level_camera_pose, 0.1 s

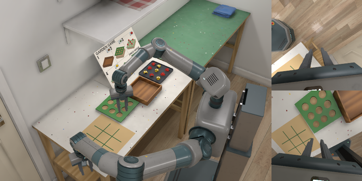R -101 1251 1145, 1 100 0, 97 -1 25, 31. L -283 1326 779, 0 100 0, -90 0 -43, 38. Base. Camera 1390, -1 69 72, 100 2 0
R475813536501600500597499525031 L429831445500600500410500457038 B500500500

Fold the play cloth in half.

R470819536500600500600500492032 L428831457500600500401500488031
